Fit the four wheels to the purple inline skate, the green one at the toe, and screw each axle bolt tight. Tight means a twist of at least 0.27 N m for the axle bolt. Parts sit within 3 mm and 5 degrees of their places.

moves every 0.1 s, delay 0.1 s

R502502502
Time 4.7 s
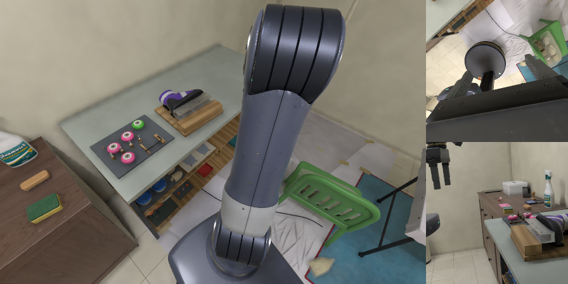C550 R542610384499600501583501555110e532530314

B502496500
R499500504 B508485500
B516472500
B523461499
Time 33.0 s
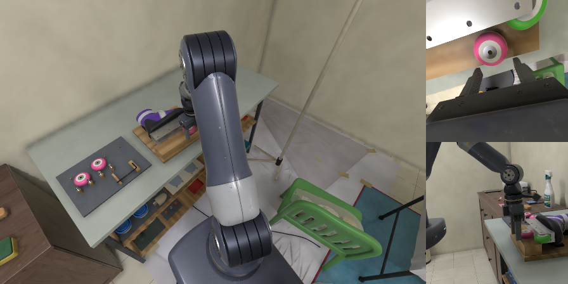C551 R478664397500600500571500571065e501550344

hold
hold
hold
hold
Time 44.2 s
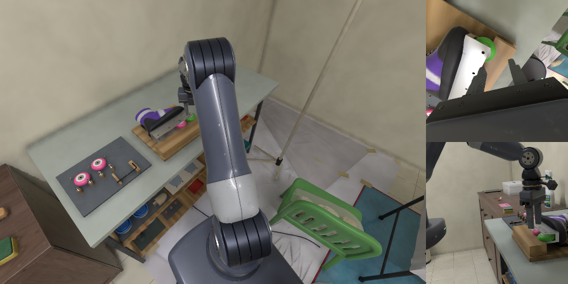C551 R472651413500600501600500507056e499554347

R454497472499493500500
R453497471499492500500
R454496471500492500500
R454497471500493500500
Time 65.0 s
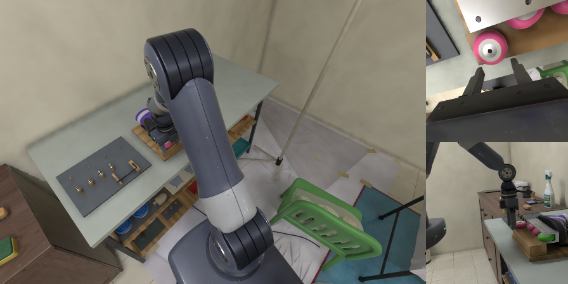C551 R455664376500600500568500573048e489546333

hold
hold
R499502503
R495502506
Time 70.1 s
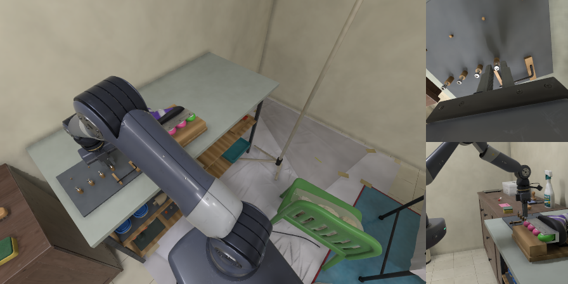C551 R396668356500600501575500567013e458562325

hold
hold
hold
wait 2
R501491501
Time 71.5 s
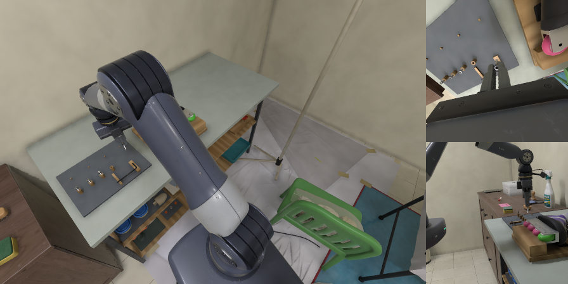C551 R415649374499600500583501556009e474552329

R540491536500506499500
R540493537500506500500
R541494537500506500500
R541497537500506499500
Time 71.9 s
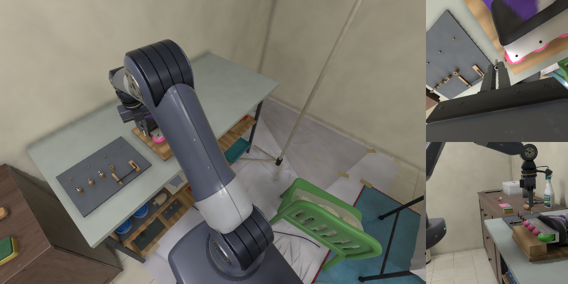C551 R433645389499600500588501548009e483550335

R540499538500506499500
R540501538500507500500
R541501538500507500500
R541501537500506499500
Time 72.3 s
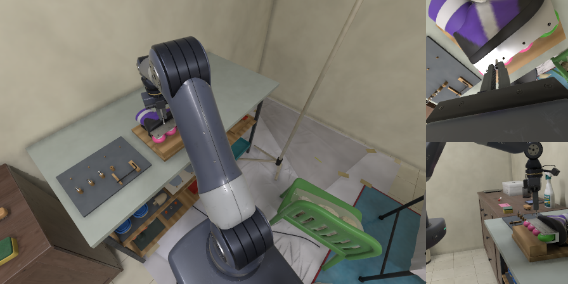C551 R450644405499600500592501539009e490553342

R540501537500506499500
R539502536500506500500
R536503534500505500500
R527508526500504500500
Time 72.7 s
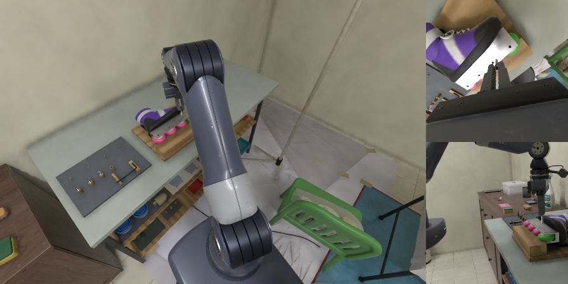C551 R467644420499600500595501531009e497558351

R515513516500503499500
R506510508
hold
R500502502
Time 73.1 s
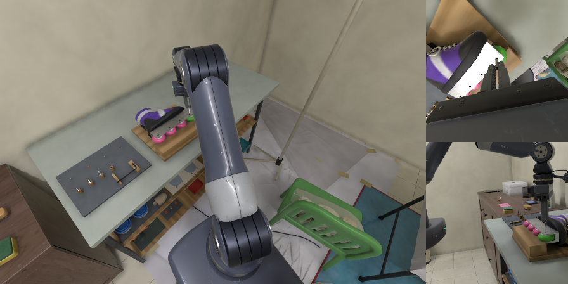C551 R471647423500600500596500528009e498561353

R500502502
R500502502
R500504501
R499506501
R499508501
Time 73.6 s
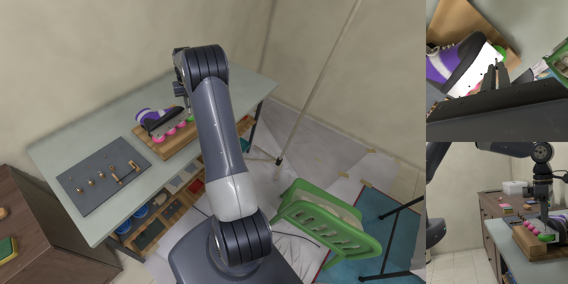C551 R471648423500600500596500528009e498561354

R499508502
R500508502
R500508502
hold
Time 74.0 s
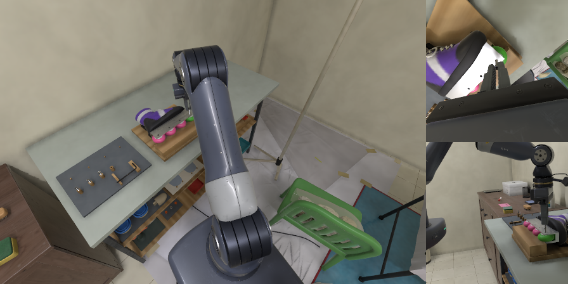C551 R471651423500600500596500528009e498562354

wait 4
R499502502
hold
hold
hold
R499506503
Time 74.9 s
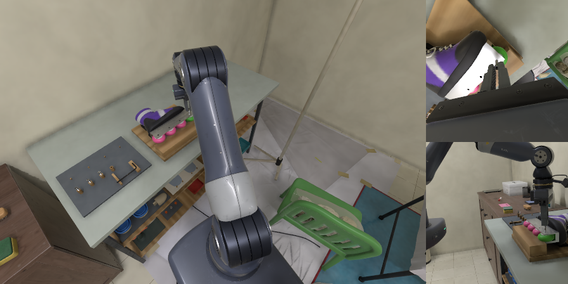C551 R471651423500600500596500528009e498562354

R499511503
R500513502
R500513502
R499511502
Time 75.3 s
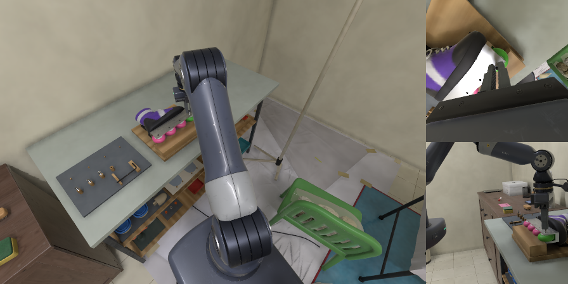C551 R471656423500600500596500528009e498564355

R499508502
R500505502
hold
R499503503500500501500
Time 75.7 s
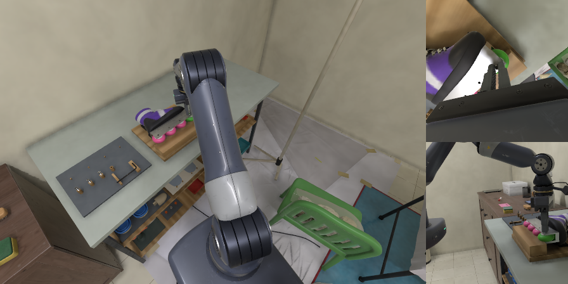C551 R471657423500600500596500528009e497565356

hold
hold
R499503502500523500500
R499503502500546500500
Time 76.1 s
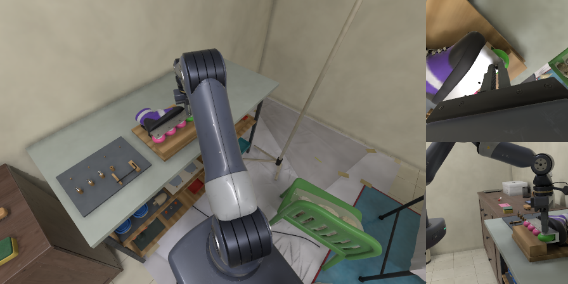C551 R471657423500600500599500516009e497565356

R499503502500555501500
R499503502501555501500
R499503502500556500500
R499502502500556500500
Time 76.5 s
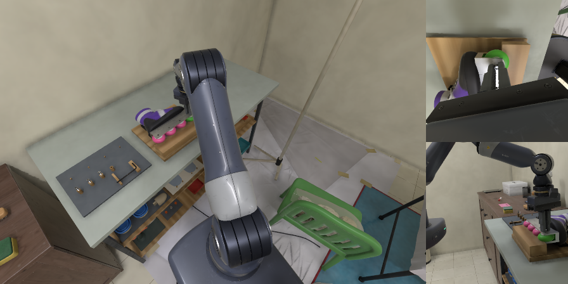C551 R471657423500600500579500438009e497564356

R500502502500555501500
R499502502500555501500
R500502502500555500500
R500502502500555500500
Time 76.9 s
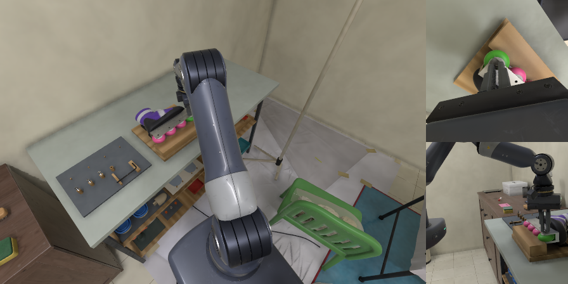C551 R471657423500600500508500400009e497564356

R500502502500555500500
R499502502500556500500
R499502502500556500500
R499502502500552500500
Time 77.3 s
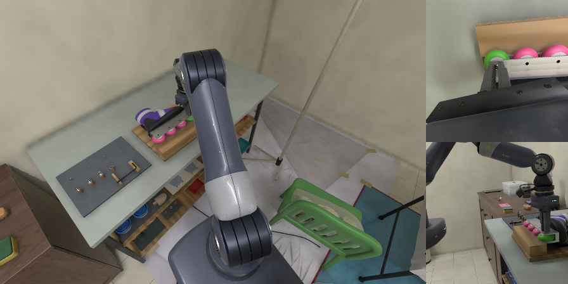C551 R471657423500600500432500427009e497565356

R499502502500533500500
hold
hold
hold
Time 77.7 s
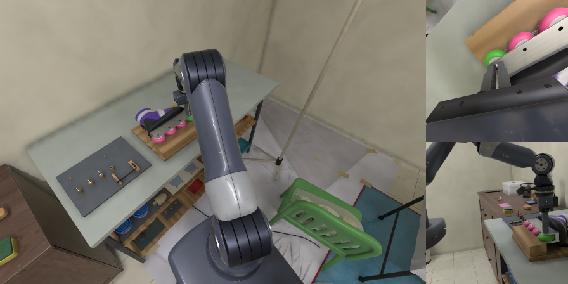C551 R471657423500600500414500449009e497565356

R499502502500500500515
R499502502500500500507
hold
R500502502500499500500
R500502502500487500500
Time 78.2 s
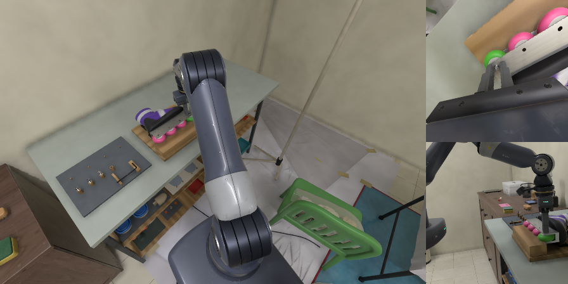C551 R471657423500600500414500450016e497565356

R500502502500465500500
R500501503500450500500
R500501503499445500500
R500502502499445500500
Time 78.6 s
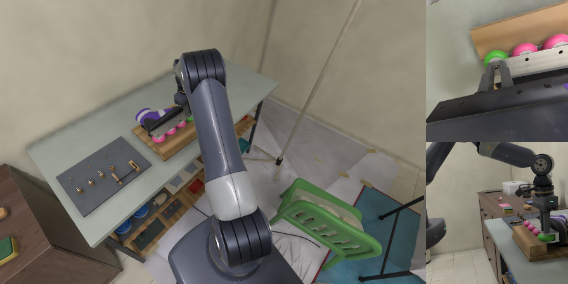C551 R471657423500600501452500412016e497565356

R500503502500444500500
R500502502500444500500
R500501502499445499500
R500502502499445499500
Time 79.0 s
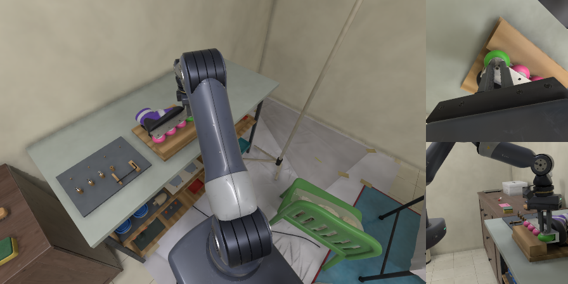C551 R471657423500600500532501405016e497565356

R499502502500445500500
R499502502500445500500
R500501502499445500500
R500502502499445499500
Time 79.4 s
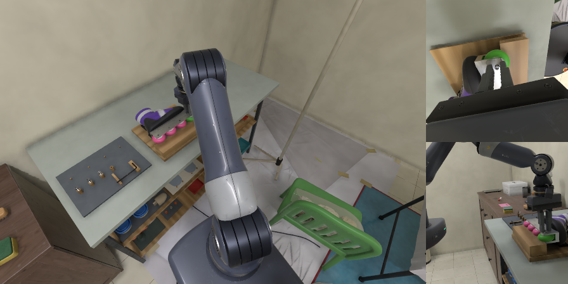C551 R471657423500600501591500460016e497564356

R500502503500445499500
R499502502500445500500
R500502502499444500500
R500502502499445499500
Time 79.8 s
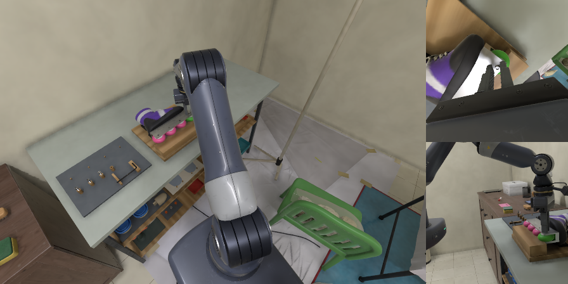C551 R471657423500600501592500540016e498564356

R500502502499445499500
R500501502500445500500
R500501502500444500500
R500502502499444500500
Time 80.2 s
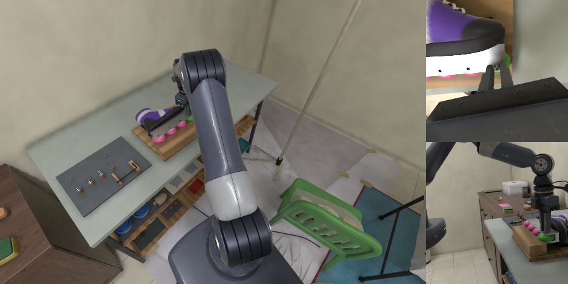C551 R471657423500600501533500594016e498564356

R499502502499445499500
R500502503500445500500
R500501502500445500500
R500502502500444499500
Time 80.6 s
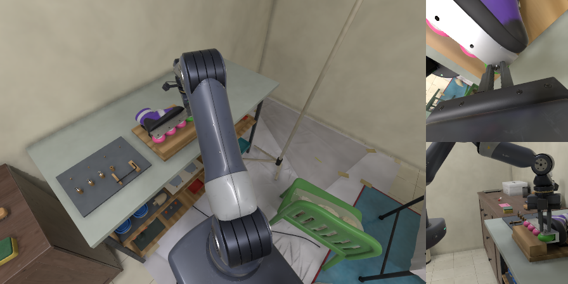C551 R471657423499600500453499588016e498564356

R499502502500445499500
R500502502499444500500
R500502502499445500500
R500502503500457500500
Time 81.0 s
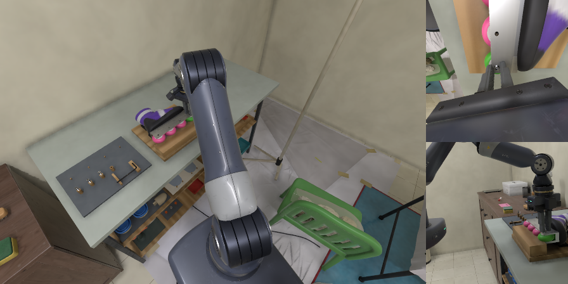C551 R471657423500600500403500525016e498564356

R499502502500479500500
hold
R500502502
R500502503500500500485
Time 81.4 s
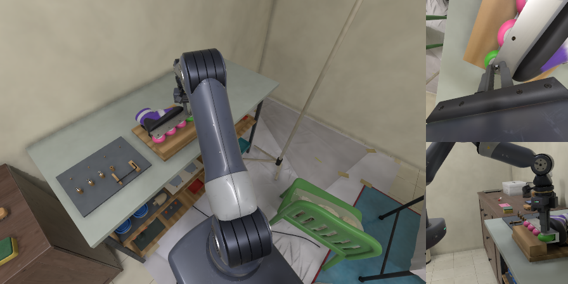C551 R471657423500600500400500496016e497564356

hold
hold
hold
R499502502500512500500
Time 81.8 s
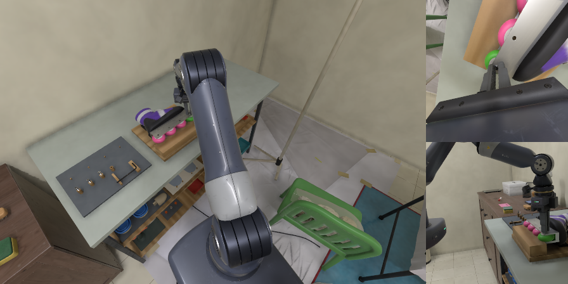C551 R471657423500600500400500496009e497564356

R499502502500534500500
R499502502500550500500
R499502502500555501500
R499502502500555501500
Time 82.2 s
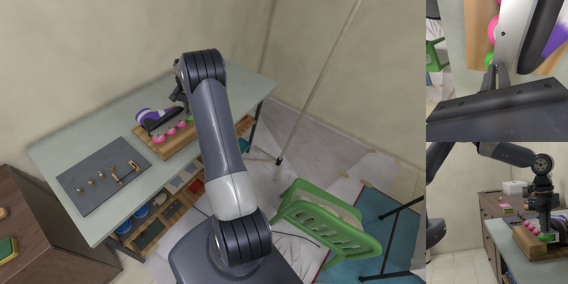C551 R471657423500600500412500548009e497564356

R499502502500556501500
R499502502500555500500
R499502502500555501500
R499502502500555501500
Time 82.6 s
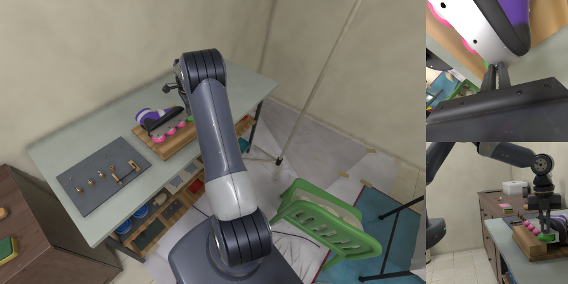C551 R471657423500600500475500597009e497564356

R499502502500556501500
R499502502500555500500
R499502502500556501500
R499502502500555501500
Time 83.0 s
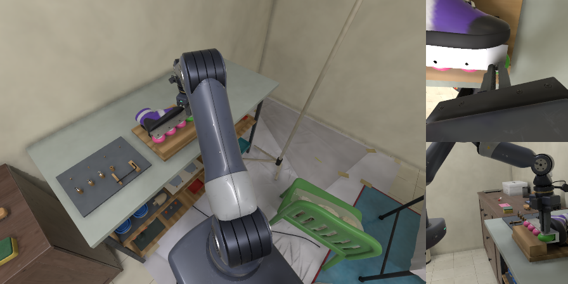C551 R471657423500600500555500584009e497565356

R499502502500555501500
R499502502500555500500
R499502502500556501500
R499502502500555501500
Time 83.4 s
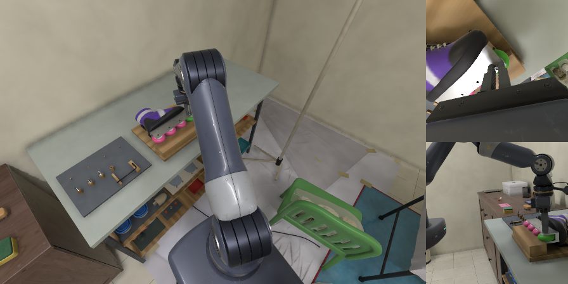C551 R471658423500600500599500516009e497565356

R499502502500555501500
R499502502500556501500
R499502502500555501500
R499502502500555501500
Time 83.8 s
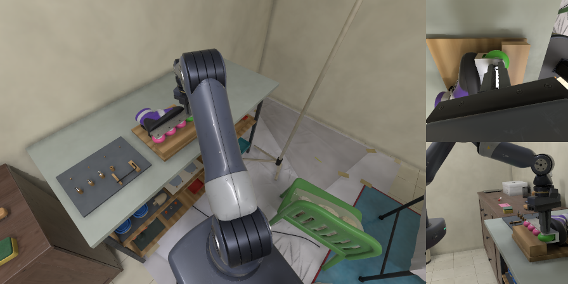C551 R471658423500600500579500439009e497565356

R499502502500556500500
R499502502500555500500
R499502502501555501500
R499502502501555501500
